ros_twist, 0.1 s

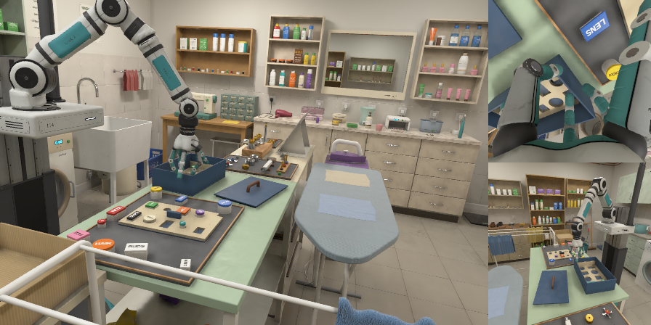R 511 249 112, -4 1 -100, -100 3 4, 47, tips 0 -31 147, 113 -37 129, 18 25 146, -19 25 146, -113 -37 129. Base. Camera 1086 -906 519, -27 92 -27, 95 30 7

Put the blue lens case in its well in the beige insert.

twist: {linear: {x: 0.060, y: -0.202, z: -0.060}, angular: {x: 0.02, y: -0.10, z: -0.03}}
gripper: {position: 0.047}
thumb: {thumb_x: 0.000, thumb_y: 0.000, thumb_z: 0.000}
index: {index_x: 0.000, index_y: 0.000, index_z: 0.000}
middle: {middle_x: 0.000, middle_y: 0.000, middle_z: 0.000}
ring: {ring_x: 0.000, ring_y: 0.000, ring_z: 0.000}
little: {little_x: 0.000, little_y: 0.000, little_z: 0.000}
cmd_vel: {linear: {x: 0.000, y: 0.000}, angular: {z: 0.00}}
